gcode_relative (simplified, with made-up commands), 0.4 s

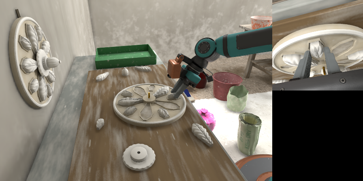R 555 -225 51, 54 9 -83, -16 99 1, 29. Camera 700 495 488, 3 -86 -50, -100 -2 -4

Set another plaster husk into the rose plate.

G91 G1 X0.1 Y0.0 Z-0.4 A-0.1 B0.5 C0.0 S41.5
